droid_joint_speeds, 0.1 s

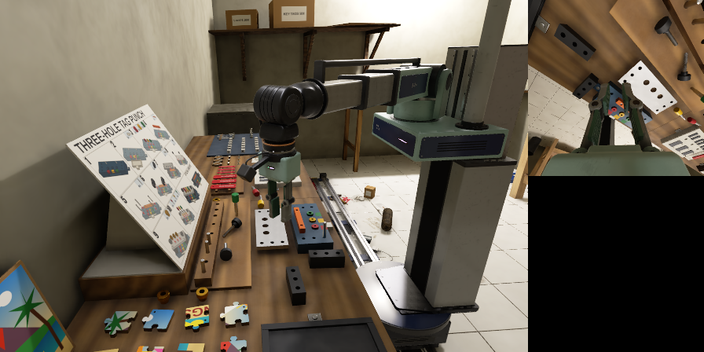R joints -43 91 139 146 0 -92 -3, 594 505 126, -1 0 -100, 72 -69 0, 20. Torso joints 687. Base. Camera 648 1078 443, -3 -93 -37, -100 5 -3

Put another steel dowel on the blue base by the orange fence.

[0.12, -0.03, 0.122, 0.122, -0.02, 0.10, 0.03, 0.80, 0.000, 0.000, 0.000, 0.00]
